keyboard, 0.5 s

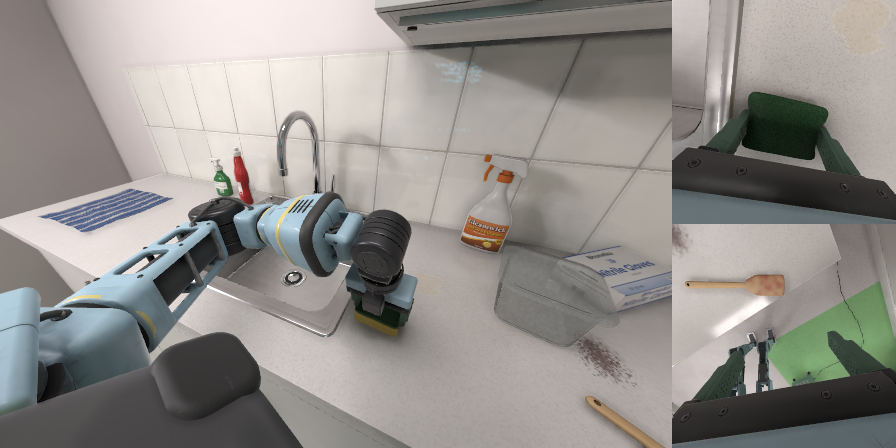R 470 171 -103, 0 100 0, 74 0 -67, 110. L 89 381 302, 13 96 24, 88 0 -47, 83. Camera 1318, 0 51 86, 100 0 0

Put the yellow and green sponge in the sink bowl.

L> a41 r50 w61 x1
